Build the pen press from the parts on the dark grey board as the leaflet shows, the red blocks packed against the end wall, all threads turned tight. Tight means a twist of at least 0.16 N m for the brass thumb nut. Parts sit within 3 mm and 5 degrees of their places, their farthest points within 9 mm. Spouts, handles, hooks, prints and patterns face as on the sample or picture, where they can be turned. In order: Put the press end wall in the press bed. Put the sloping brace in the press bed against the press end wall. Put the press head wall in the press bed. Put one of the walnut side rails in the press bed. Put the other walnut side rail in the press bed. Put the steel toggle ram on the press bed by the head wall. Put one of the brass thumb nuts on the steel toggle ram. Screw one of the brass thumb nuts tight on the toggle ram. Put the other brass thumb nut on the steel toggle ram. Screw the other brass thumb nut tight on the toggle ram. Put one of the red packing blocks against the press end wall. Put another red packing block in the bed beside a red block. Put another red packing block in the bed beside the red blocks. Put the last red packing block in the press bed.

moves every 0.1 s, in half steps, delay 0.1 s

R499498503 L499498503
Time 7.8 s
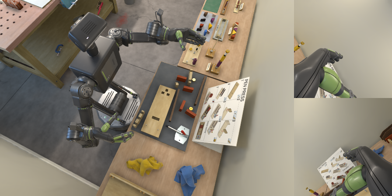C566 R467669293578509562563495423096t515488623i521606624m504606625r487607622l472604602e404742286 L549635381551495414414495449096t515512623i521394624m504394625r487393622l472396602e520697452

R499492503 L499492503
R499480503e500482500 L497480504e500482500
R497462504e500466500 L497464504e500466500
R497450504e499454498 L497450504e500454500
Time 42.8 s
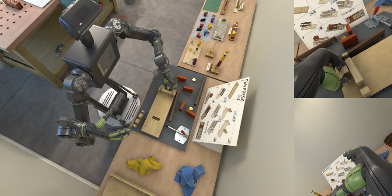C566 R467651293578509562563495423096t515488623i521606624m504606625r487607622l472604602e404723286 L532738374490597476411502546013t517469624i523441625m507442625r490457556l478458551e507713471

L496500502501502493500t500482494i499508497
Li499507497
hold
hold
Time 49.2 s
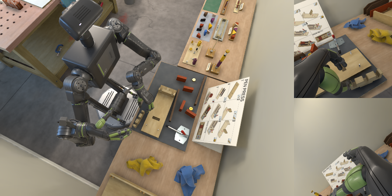C566 R467651293578509562563495423096t515488623i521606624m504606625r487607622l472604602e404723286 L487722329484593467412502548035t515478624i524428625m506428625r490460566l479461560e504712419

L470522468e500472473
L485514485e500486487
hold
hold
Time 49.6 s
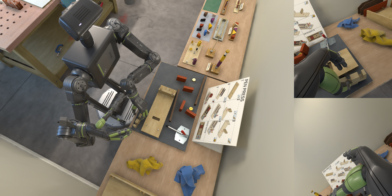C566 R467651293578509562563495423096t515488623i521606624m504606625r487607622l472604602e404723286 L480726321483593467412501548035t515478624i524428625m506428625r490460566l479461560e503706412

hold
L499498503
L498502501
L495518496499500503500e502496499
L492536489499502503500e504490498
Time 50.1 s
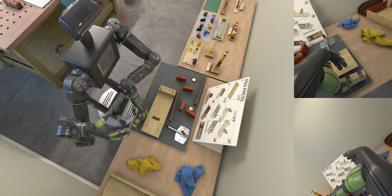C566 R467651293578509562563495423096t515488623i521606624m504606625r487607622l472604602e404723286 L480726321483593467412501548035t515478624i524428625m506428625r490460566l479461560e503707412

L491544487e502490495
L491544487e503486492
L492536489e503480489
L494526492e504480491
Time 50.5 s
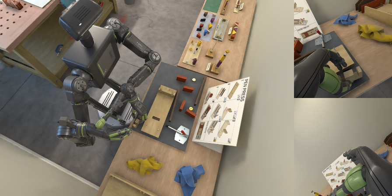C566 R467651293578509562563495423096t515488623i521606624m504606625r487607622l472604602e404723286 L478734318482592467413500549035t515478624i524428625m506428625r490460566l479461560e504704411

L496514497e502488495
hold
hold
hold
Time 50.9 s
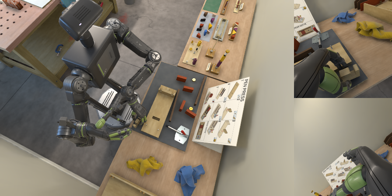C566 R467651293578509563563495423096t515488623i521606624m504606625r487607622l472604602e404723286 L478739316482592467413500549035t515478624i524428625m506428625r490460566l479461560e504702410

hold
hold
L499496503
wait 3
Lt500496500i500504500m501504500
hold
Lt500496500i500504500
Lt500497500i500504500m500504500
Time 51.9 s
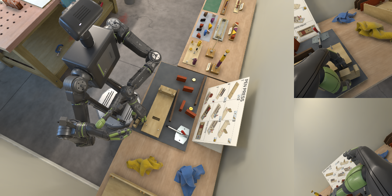C566 R467651293578509562563495423096t515488623i521606624m504606625r487607622l472604602e404723286 L478739316482592466413500549029t515476624i524431625m506431625r490460566l479461560e504702410

Lt500497500i500504500
Lt500497500i500504500m500504500
Lt500497500i500504500m500504500
Lt499497500i500504500
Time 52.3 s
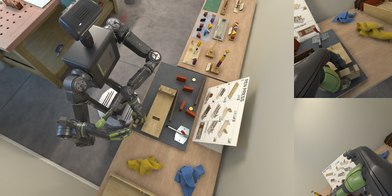C566 R467651293578509562563495423096t515488623i521606624m504606625r487607622l472604602e404723286 L478739316482592466413500549022t515473624i524435625m506435625r490460566l479461560e504702410

Lt499497500i500504500m500504500
Lt500502500i500505500m500504500
Li500499500m500501500
Lt501493498i500502499m500501499r500500499l500499499
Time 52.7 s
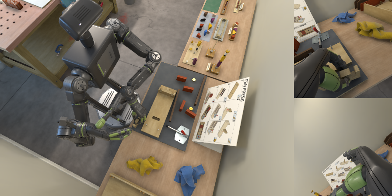C566 R467651293578509562563495423096t515488623i521606624m504606625r487607622l472604602e404723286 L478739316482592466413500549016t515471624i524440626m507440625r490460566l479461560e504702410

Lt501486497i499504498m499503498r500500497l501500497
Lt501482495i499508497m499507497l501500497
Lt501485496r500500497l501500497
Li498509497m500508497r500500497l501500497
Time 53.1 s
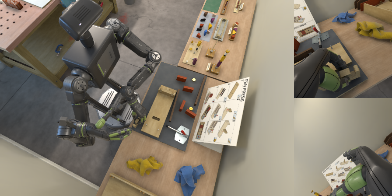C566 R467651293578509562563495423096t515488623i521606624m504606625r487607622l472604602e404723286 L478739316482592467413500549014t515469624i524440625m506439625r490460564l479461558e504702410

Lr500500497
Lt501485495m500507497r500500497l500500498
Lr500500497l500500498
hold
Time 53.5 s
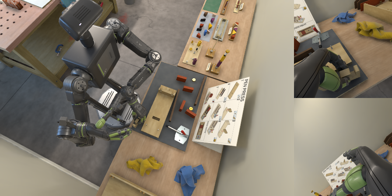C566 R467651293578509562563495423096t515488623i521606624m504606625r487607622l472604602e404723286 L478739316482592467413500549013t515469624i523441625m506440624r491460560l480461554e504702410

L501484502501506502500r499499498l500499498
L505462502501514502500
L512452505500526500500e528456519
L517456507500540500500r500499499l500499499e536440531
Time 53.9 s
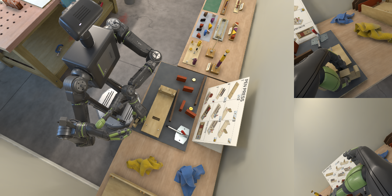C566 R467651293578509562563495423096t515488623i521606624m504606625r487607622l472604602e404723286 L478735316479592468415499553013t515469624i523441625m506440625r490460558l479460552e505700411

L523464509500548500500e534450539
L527470509498550501500e527466538
L531476508499552503500r500499499l500499499
L534482509500552500500
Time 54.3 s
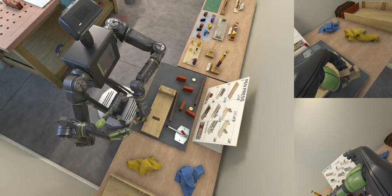C566 R467651293578509562563495423096t515488623i521606624m504606625r487607622l472604602e404723286 L481728317471593475433500575013t515469624i523441625m506440625r490459557l478459551e512689419

L537486510500550500500
L537492510500550500500
L537496510498552501500
L535498511498552501500
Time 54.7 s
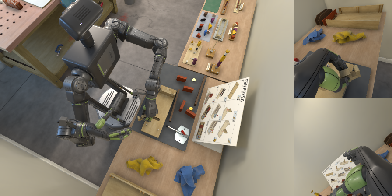C566 R467651293578509562563495423096t515488623i521606624m504606625r487607622l472604602e404723286 L490725319463592490470499596013t515469624i523441625m506440625r490458556l478458550e515687423

L533502512500550500500
L532504510500552500500
L532508510500552500500
L532514510499552498500e472486442
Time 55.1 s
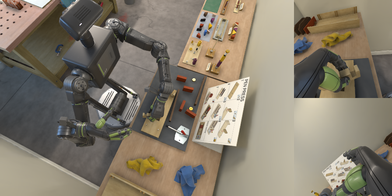C566 R467651293578509562563495423096t515488623i521606624m504606625r487607622l472604602e404723286 L498726322461592504508499600013t515469624i523441625m506440625r490458556l478458550e512690418

L528522510497542499500e476478445
L521528510497528499500e480484461
L511524508499514498500e486494478
L505510504
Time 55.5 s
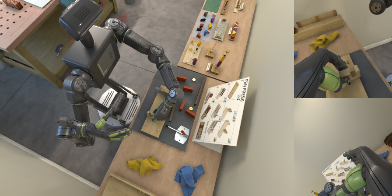C566 R467651293578509562563495422096t515488623i521606624m504606625r487607622l472604602e404723286 L504731324463592515538500593013t515469624i523441625m506440625r490458556l478458550e507687408

hold
hold
L497498504
hold
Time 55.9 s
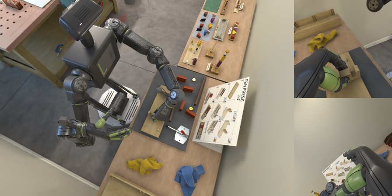C566 R467651293578509562563495423096t515488623i521606624m504606625r487607622l472604602e404723286 L505732324464592515540500592013t515469624i523441625m506440625r490458556l478458550e506687407

hold
L498500501499498498500
L496502502498496496500
L495502503498496496500
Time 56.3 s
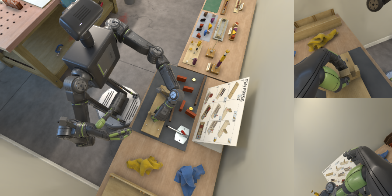C566 R467651293578509562563495423096t515488623i521606624m504606625r487607622l472604602e404723286 L504733324464592515539500592013t515469624i523441625m506440625r490458556l478458550e507687407

L495502503498496496500
hold
hold
Li499507498r500499500
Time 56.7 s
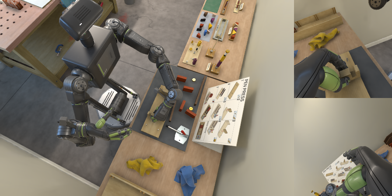C566 R467651293578509562563495423096t515488623i521606624m504606625r487607622l472604602e404723286 L504734324466593513537500593013t515469624i523441625m506440625r490458556l478458550e508688410

hold
hold
L503496501502500504500
L504496500504500507500
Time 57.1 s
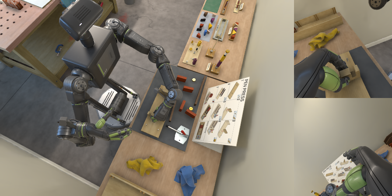C566 R467651293578509562563495423096t515488623i521606624m504606625r487607622l472604602e404723286 L504734324466593513537500593013t515468624i523440625m506440625r490457556l478458550e508688410

L503500501503500505500
L501504502
L499506503
L499508503
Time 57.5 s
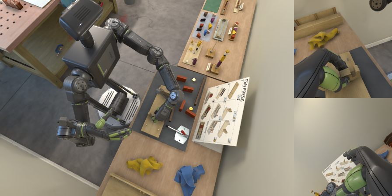C566 R467651293578509562563495423096t515488623i521606624m504606625r487607622l472604602e404723286 L505734323463591515537500593013t515468624i523440625m506440625r490457556l478458550e506688407

hold
hold
hold
L502498504501500502500
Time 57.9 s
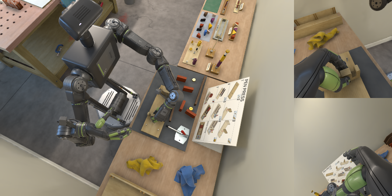C566 R467651293578509562563495423096t515488623i521606624m504606625r487607622l472604602e404723286 L504735323463592515537500593013t516468624i523440625m507440624r490457556l478458550e506689406

L502492504499502503500
L500488504499504503500
L497486504500504504500
hold
